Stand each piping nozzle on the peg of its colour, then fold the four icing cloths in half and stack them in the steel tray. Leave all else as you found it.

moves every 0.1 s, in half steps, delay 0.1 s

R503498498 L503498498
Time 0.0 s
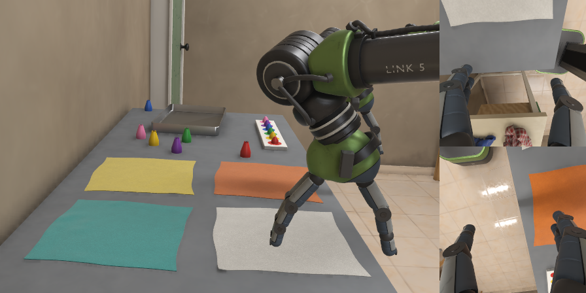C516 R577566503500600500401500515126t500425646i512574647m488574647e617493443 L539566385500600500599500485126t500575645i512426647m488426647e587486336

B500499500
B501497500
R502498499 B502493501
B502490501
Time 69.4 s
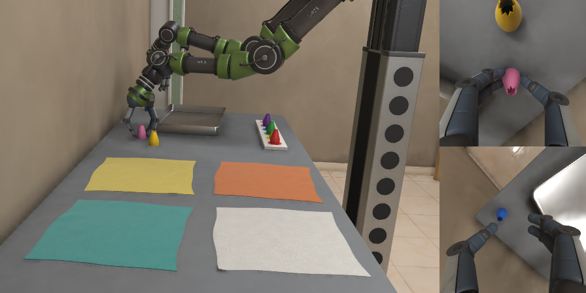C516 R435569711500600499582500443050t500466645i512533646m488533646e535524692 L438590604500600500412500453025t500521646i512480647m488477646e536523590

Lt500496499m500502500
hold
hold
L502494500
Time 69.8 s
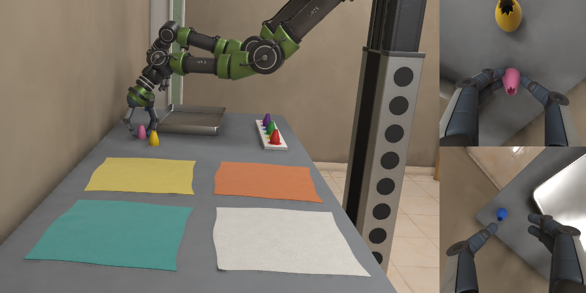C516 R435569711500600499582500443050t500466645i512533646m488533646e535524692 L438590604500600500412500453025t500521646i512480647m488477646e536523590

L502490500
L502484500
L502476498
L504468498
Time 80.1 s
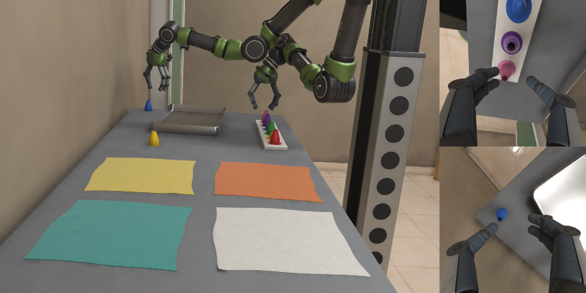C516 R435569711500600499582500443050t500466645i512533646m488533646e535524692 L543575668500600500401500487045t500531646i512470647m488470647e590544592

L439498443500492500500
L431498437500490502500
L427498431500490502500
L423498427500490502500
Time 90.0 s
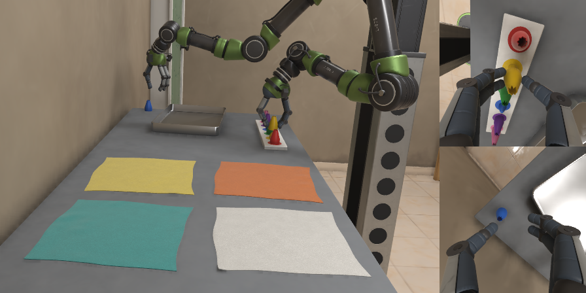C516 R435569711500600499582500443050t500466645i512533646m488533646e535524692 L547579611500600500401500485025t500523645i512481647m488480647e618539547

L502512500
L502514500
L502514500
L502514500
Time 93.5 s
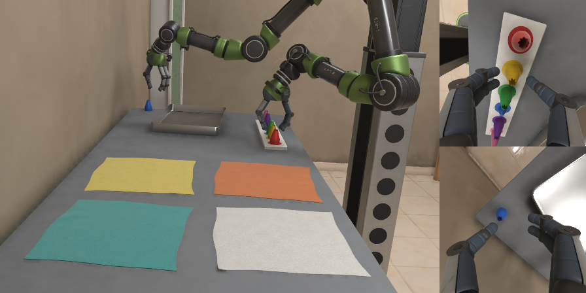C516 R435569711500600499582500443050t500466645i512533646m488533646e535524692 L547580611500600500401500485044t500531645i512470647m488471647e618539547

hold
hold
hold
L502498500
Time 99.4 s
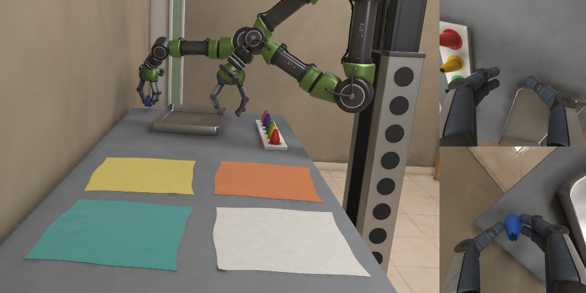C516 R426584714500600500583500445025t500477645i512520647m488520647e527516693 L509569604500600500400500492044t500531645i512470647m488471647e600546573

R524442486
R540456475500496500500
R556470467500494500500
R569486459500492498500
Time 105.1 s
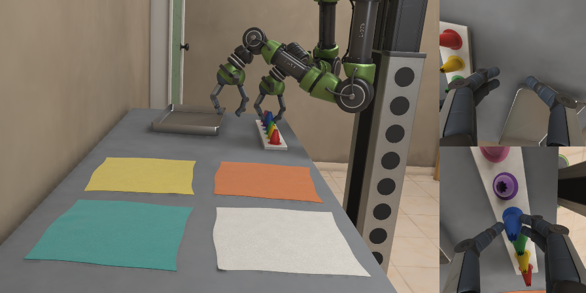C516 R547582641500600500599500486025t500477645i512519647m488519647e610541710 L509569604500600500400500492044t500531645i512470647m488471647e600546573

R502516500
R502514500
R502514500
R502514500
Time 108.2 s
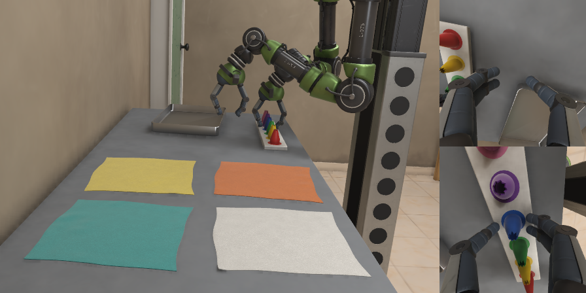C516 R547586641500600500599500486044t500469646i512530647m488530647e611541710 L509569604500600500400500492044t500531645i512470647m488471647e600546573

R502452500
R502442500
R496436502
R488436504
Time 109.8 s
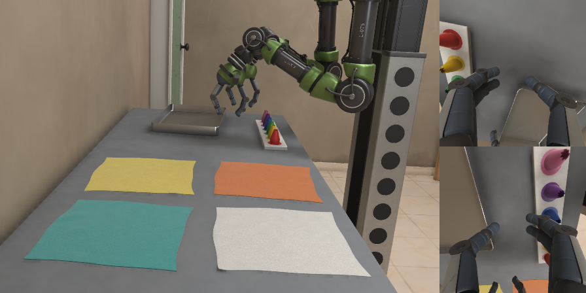C516 R521569649501600500600499492044t500469646i512530647m488530647e605545692 L509569604500600500400500492044t500531645i512470647m488471647e600546573

R446498519
R456498515500496500500
R468500512
R478498508
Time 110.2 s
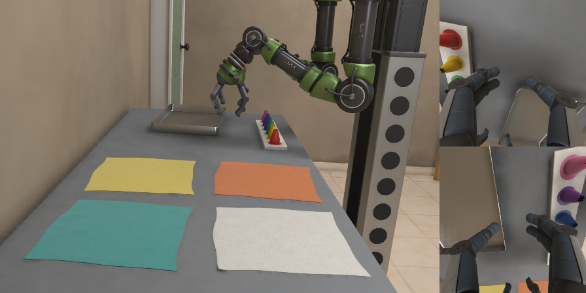C516 R512569652500600500600500494044t500469646i512530647m488530647e600545688 L509569604500600500400500492044t500531645i512470647m488471647e600546573

hold
R496498502
hold
hold
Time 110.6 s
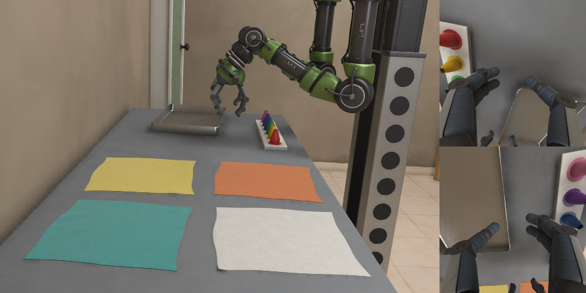C516 R508569653500600500600500495044t500469646i512530647m488530647e598546687 L509569604500600500400500492044t500531645i512470647m488471647e600546573

hold
B499502500
B498508499
B496517498
B494526498
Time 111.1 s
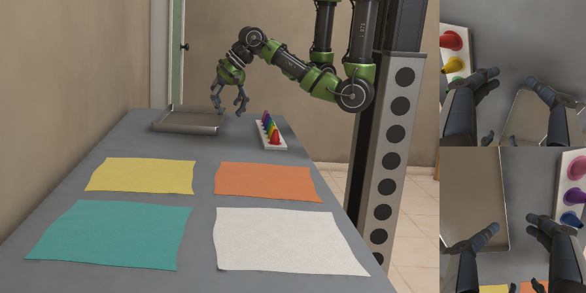C516 R509569652500600499600500494044t500469646i512530647m488530647e599546686 L509569603500600500400500492044t500531645i512470647m488471647e600546572

B492535497
B491542496
B490549496
B488555496
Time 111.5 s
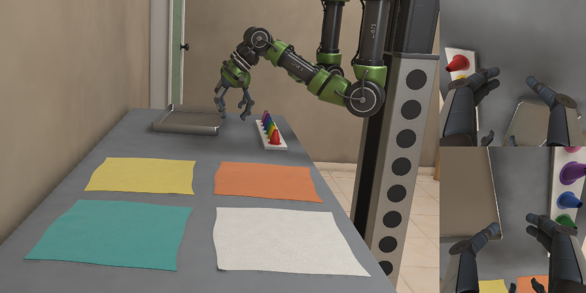C516 R513569637500600500600500493044t500469646i512530647m488530647e602546672 L513569588500600500400500493044t500531645i512470647m488471647e603546558

B487560495
B486564494
B485567494
B484569493
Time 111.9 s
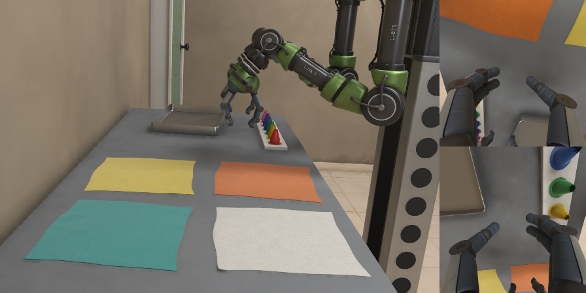C516 R519569614500600500600500492044t500469646i512530647m488530647e609546648 L518569564500600500400500494044t500531645i512470647m488471647e607546534

B484570493
B484571494
B484570494
B485568494
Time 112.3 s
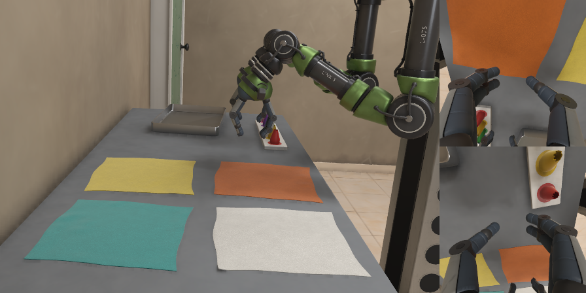C516 R526569585500600500600500490044t500469646i512530647m488530647e616546618 L524569536500600500400500496044t500531645i512470647m488471647e613546504

B486564494
B487560495
B488555495
B489549495
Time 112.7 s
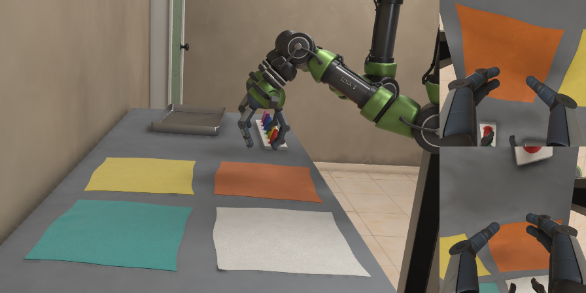C516 R531569560500600500599500488044t500469646i512530647m488530647e622546591 L529569510500600500400500498044t500531645i512470647m488471647e617546477

B491542496
B492534497
B494526498
B496518498
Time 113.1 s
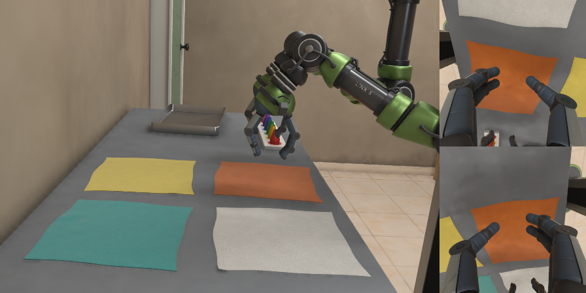C516 R534569544500600500599500487044t500469646i512530647m488530647e626546573 L531569494500600500400500499044t500531645i512470647m488471647e619546459

B498509499
hold
hold
hold
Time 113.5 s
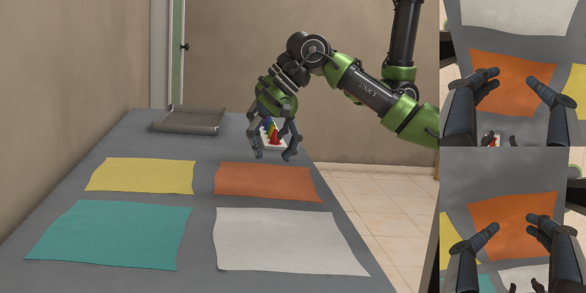C516 R535569541500600500599500487044t500469646i512530647m488530647e627546568 L532569491500600500400500499044t500531645i512470647m488471647e620546454

hold
hold
hold
R502504500 L502504500
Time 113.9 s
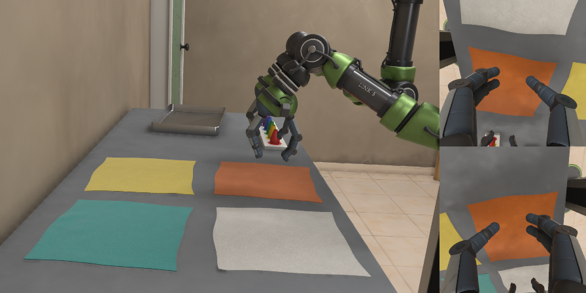C516 R535569542500600500599500487044t500469646i512530647m488530647e627546568 L532569492500600500400500499044t500531645i512470647m488471647e620546454

R500512502 L500510504
R500522506 L498522506500502500500
R500532506 L498532508
R500538508 L498540508500502498500
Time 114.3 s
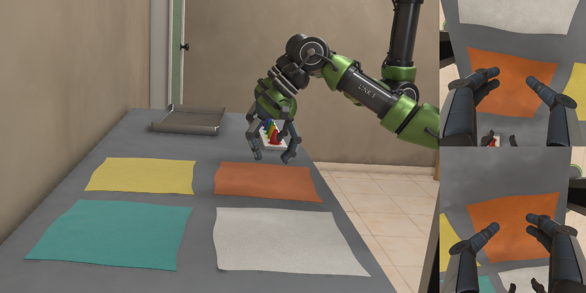C516 R535571542500600500599500487044t500469646i512530647m488530647e628546568 L532571492500600500400500499044t500531645i512470647m488471647e620546454

R502544508500500498500 L499544510500502498500
R500544508 L499544510
R500546506 L498546508500502500500
R500546504500498500500 L498548506500502500500
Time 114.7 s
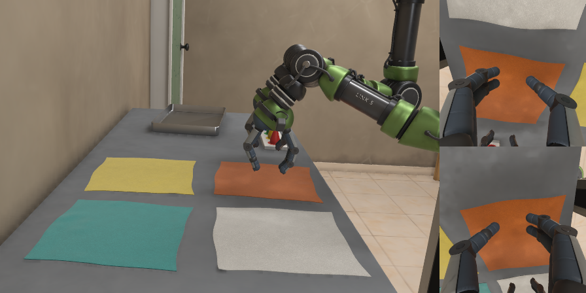C516 R535578543501600500599499487044t500469646i512530647m488530647e630545569 L531578494501600500400501501044t500531645i512470647m488471647e621546454

R502548504 L498548504
R502546502 L500546504500502500500
R502542502 L500542502
R502534500 L502534500
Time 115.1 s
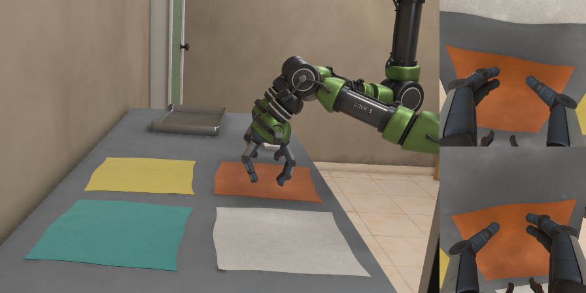C516 R534586544501600500599499488044t500469646i512530647m488530647e631545569 L531586495501600500400501502044t500531645i512470647m488471647e622545453

R502524500 L502524500
R502514500 L502514500
hold
hold
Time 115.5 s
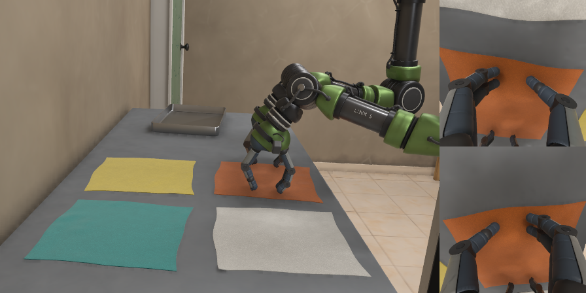C516 R535590544501600500599499488044t500469646i512530647m488530647e632545570 L531590495501600500400501502044t500531645i512470647m488471647e622545453

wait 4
L500498502
hold
hold
hold
L502500500
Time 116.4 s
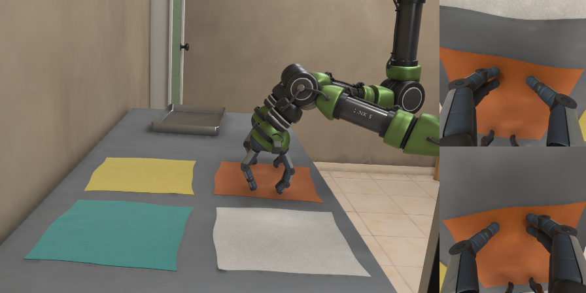C516 R534590544501600500599499488044t500469646i512530647m488530647e632545570 L530590495501600500400501502044t500531645i512470647m488471647e622545453

R502502500 L502502500
R502504500 L502504500
R502506500 L502506500
R502508500 L502506500
R502508500 L502506500
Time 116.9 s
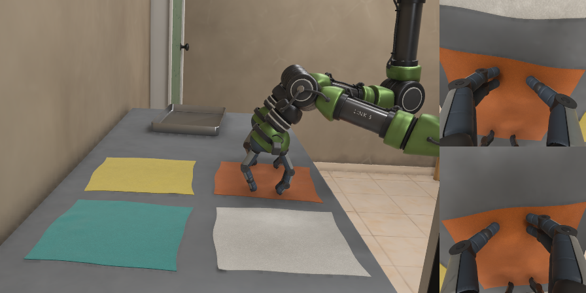C516 R534591544501600500599499488044t500469646i512530647m488530647e632545570 L530591495501600500400501502044t500531645i512470647m488471647e622545453

R502508500 L502506500
R502508500 L502508500
L502508500
R502506500i500499500 Lm500499500
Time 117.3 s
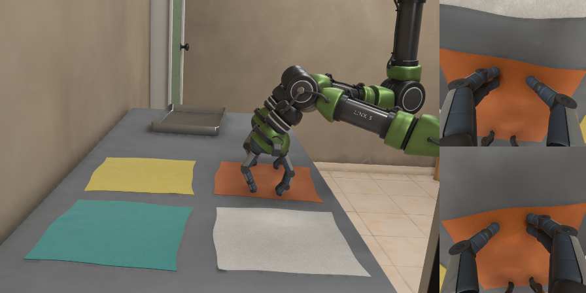C516 R534591544501600500599499488044t500469646i512530647m488530647e632545570 L531592495501600500400501502044t500531645i512470646m488471647e622545453

Rt500503500i500496500m500497500 Lt500497500i500502500m500502500
Rt500507499i500494499m500494499 L502506500t500493498i500505499m500506499
Rt500515496i500489497m500488497 L502504500t500485496i500511497m500512497
Rt500520494i500484496m500485496 Lt500479494i500517496m500517496
Rt500520493i500485496m500486496 Lt500481493i500518495m500518495
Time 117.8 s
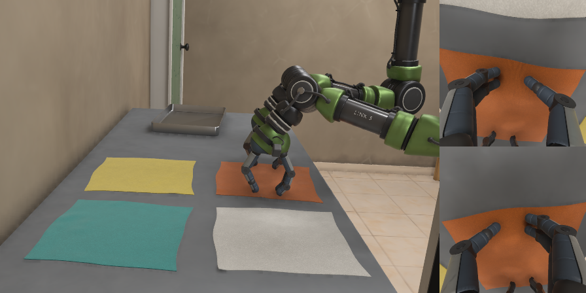C516 R534592544501600500599499488035t500473645i512526646m488525646e632545570 L531592495502600500400502502035t500525644i512473646m488473646e622545453

Rt500511497i500489498m500490498 Lt500487496i500514497m500513497
R502502500t500502501i500496500m500496500 L502502500t500497501i500506500m500505500
Rt500497504i500500502m500500502 L502502500t500503504i500500502m500500502
R502502500t500495503i500502502m500502502 L502504500t500505504i500498503m500498503
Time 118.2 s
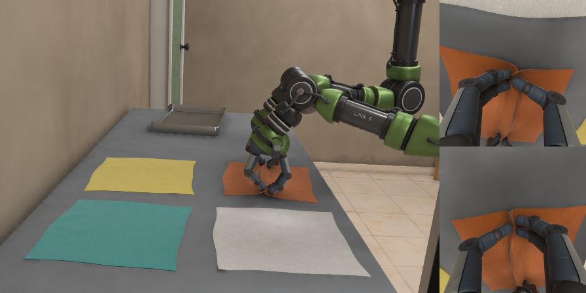C516 R534592544501600500599499488004t500491640i512513643m488512643e632545570 L530592495501600500400501502001t500507639i512489642m488490642e622545453

R502504500t500496502i500503502m500503502 L502506500t500505503m500498502
R502506500t500496502i500503502m500503502 Li500497502m500497502
Ri500504502 Lt500504502i500497502m500497502
Rt500495502m500504502 L502506500t500505502i500496502
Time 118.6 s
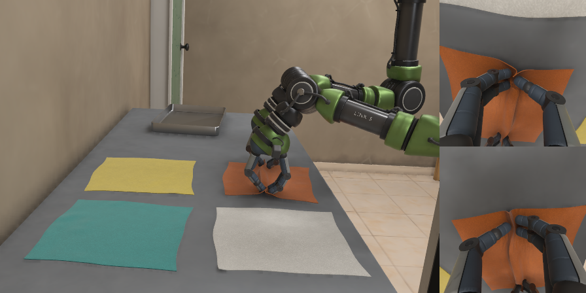C516 R534592544501600500599499488007t500488642i512512644m488512644e632545570 L531592495501600500400501502004t500511642i512489644m488490644e622545453

R502506500t500494502i500505502m500506502 L502504500t500507503i500494503m500494503
Rt500491503i500508502m500508502 Lt500510503i500491503m500491503
Rt500489503i500509502m500510502 Lt500511503i500489503m500489503
R502504500t500489503i500510502m500510502 Lt500511502i500489502m500488502
Rt500488504i500510503m500510503 Lt500511503i500489502m500488502
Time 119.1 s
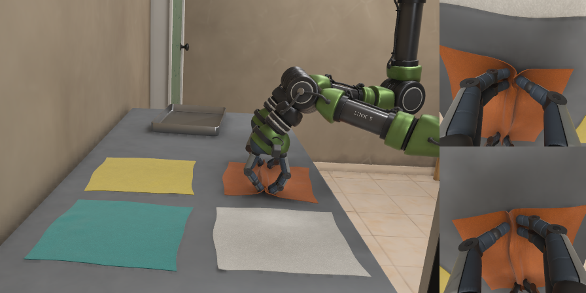C516 R534592544501600500599499488011t500486643i512515644m488514645e632545570 L530592495501600500400501502011t500515643i512486645m488487645e622545453

Rt500488503i500509503m500510502 L502506498t500510503i500489502m500489502
Rt500488503i500509503m500509502 Lt500510503i500490503m500490502
Rt500494502i500505502m500504501 L502506498t500506502i500494502m500495502
Rt500502500i500499500m500497500 Lt500498500i500502500m500503500
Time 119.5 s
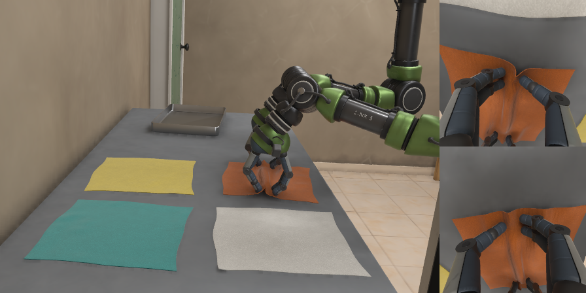C516 R534592544501600500599499488024t500480644i512520646m488522646e632545570 L531592495501600500400501502024t500520645i512479646m488479646e622545453

R502506500t500509498i500494499m500491499 Lt500491497i500508498m500509498
Rt500515495i500489497m500486497 L502506498t500485494i500512496m500513496
Rt500518493i500486496m500483495 Lt500484493i500514496m500515495
R498504500t500517492i500486494m500481493 Lt500484493i500514496m500516495
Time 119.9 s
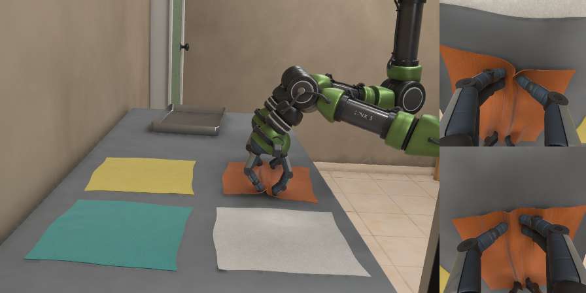C516 R535592543501600500599499488014t500487643i512516645m488520646e632545570 L531592495501600500400501502013t500513642i512484645m488482645e622545453

Rt500508497i500492497m500489496 Lt500491497i500509498m500510497
R500500500t500501501i500497500m500496500 L500502500t500497501i500504500m500505500
R502502502t500498503i500500502m500499501 Lt500501502i500502500m500503500
R502504502t500496503i500501502m500500501 L502504500t500503503i500500501m500501501
